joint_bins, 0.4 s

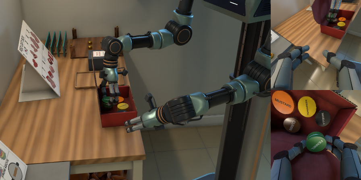R joints 3 4 92 12 -85 -96, 474 -230 92, 16 13 -98, -11 99 12, 45, tips 0 -31 145, 12 30 146, -12 30 146. L joints 0 -4 89 46 -72 0, 487 45 144, 29 -73 -62, -96 -23 -17, 34, tips 0 26 146, 12 -25 147, -12 -25 147. Torso joints 915. Base. Camera 922 894 834, -40 -77 -50, -89 46 0

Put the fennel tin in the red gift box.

129 127 125 127 129 128 60 128 128 128 128 128 128 128 128 128 128 128 127 129 128 128 70 128 128 128 128 128 128 128 128 128 128 128 128 128
